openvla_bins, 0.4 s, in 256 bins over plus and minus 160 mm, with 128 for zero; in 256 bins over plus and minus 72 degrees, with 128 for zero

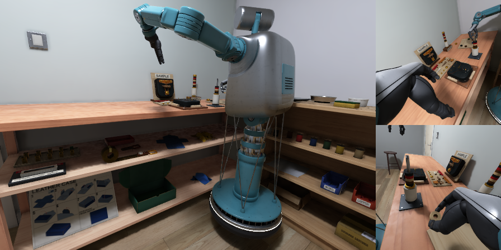R 322 -287 1473, -6 96 -27, -100 -5 6, 13, tips 16 26 124, 15 66 125, 7 43 68. L -140 -347 919, 29 91 28, 13 25 -96, 81, tips 15 1 124, 21 -95 126, 5 -95 125. Base. Camera 996, 5 -97 -24

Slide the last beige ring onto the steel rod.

103 77 77 127 142 128 1 128 128 128 128 128 128 128 128 125 128 128 128 128 128 128 214 128 128 128 128 128 128 128 128 128 128 128 128
